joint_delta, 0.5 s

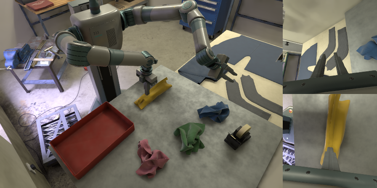R joints 110 8 -116 102 -74 64 -12, 541 34 57, 0 0 -100, 99 13 0, 0. L joints 108 28 -124 72 -116 83 53, 834 428 170, 38 66 -64, 25 -74 -62, 31. Torso joints 659. Base. Camera 1179 -413 887, -58 36 -73, 58 81 -5

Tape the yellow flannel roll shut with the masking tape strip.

R497437516490504499495500 L500500500500500500500500 B518504448
